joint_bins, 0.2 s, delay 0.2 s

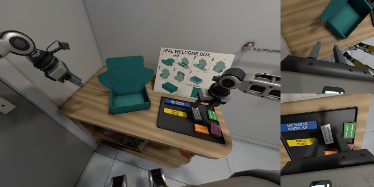R joints 58 83 -72 117 74 -74 52, 369 -382 83, 13 -4 -99, -28 -96 0, 56. L joints 109 57 -110 98 109 -61 -21, 504 221 212, 23 -36 -91, -84 -54 0, 40. Torso joints 398. Base. Head -8 46. Camera 120 -12 493, 69 -10 -72, -14 -99 0

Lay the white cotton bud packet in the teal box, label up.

114 119 120 117 114 146 129 131 128 128 128 128 128 128 128 94 128 128 128 128 128 128
